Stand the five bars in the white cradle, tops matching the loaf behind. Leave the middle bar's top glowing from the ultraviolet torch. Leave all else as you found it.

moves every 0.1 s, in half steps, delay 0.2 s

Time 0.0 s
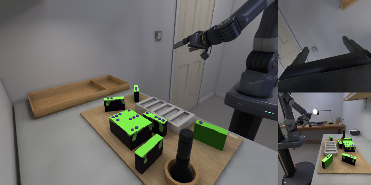C523 R559522443450536579413481454110e647444421

hold
B504497500
B514488500
B526478500
B535471500
B537469500
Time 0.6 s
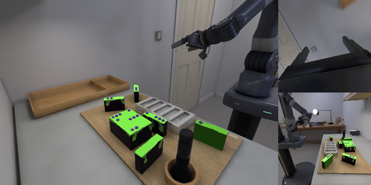C523 R555521443450536579413481454110e644444421

B533472500
B524480500
B512490500
hold
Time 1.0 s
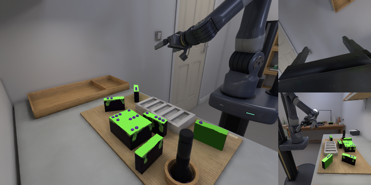C523 R533522441450537579413482454110e624444419

hold
hold
hold
hold
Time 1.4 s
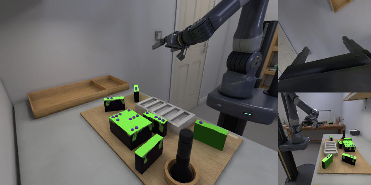C523 R532522441450536579413481454110e620444418

R500504500
R500514500e500516500
R500528500e502530501
R502538501e502540501
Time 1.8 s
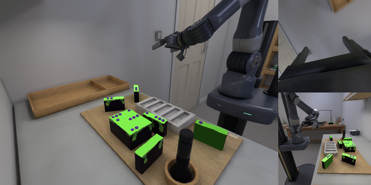C523 R532523441450536579413481454110e620444418

R502546501e496540499
R499550502e492542497
R497544500e496542499
R500540500e500542500
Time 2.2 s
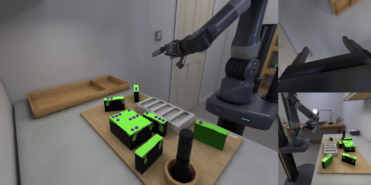C523 R532532441450536579413481454110e619452418

R500540500e502540501
R500542500e500542500
R500540500e500542500
R500538500e502540501
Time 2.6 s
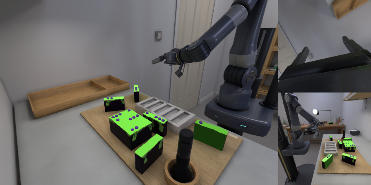C523 R532542441450536579413481454110e619461418

R502540501e502540501
R502542501e500540500
R500542500e498540499
R499538502e500540500
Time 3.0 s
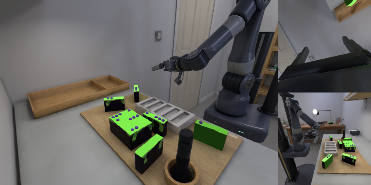C523 R532550441450536579413481454110e619470418

R499536502e502538501
R500536500e502540501
R500530500e508540503
R500516500e509528504
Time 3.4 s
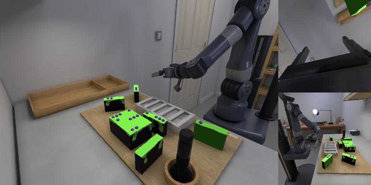C523 R532559441450536579413481454110e619479418

hold
hold
hold
hold
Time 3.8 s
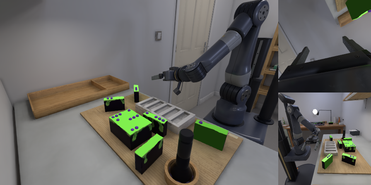C523 R532562441450536579413481454110e620484418

hold
R502504497494502501500
R503506492486504502500
R506508485475506504500
R510512475461508507500
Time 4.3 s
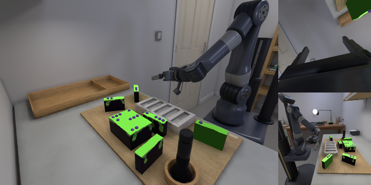C523 R532562441451538578413480455110e620484418

R513512460450510509500
R511512446443512511500
R505510433439510511500
R501506425437508510500
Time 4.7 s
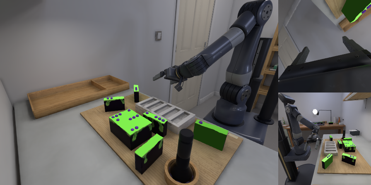C523 R534565435453555569412465467110e627484421

R497502417437508510500
R494498411438508508500
R490494403438508505500
R488492399438508505500
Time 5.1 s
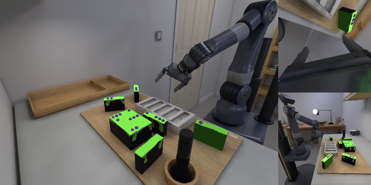C523 R535566419452578541414449495110e634484424

R483492395437508502500
R478490392437508500500
R472492393438512498500
R468492392437514495500
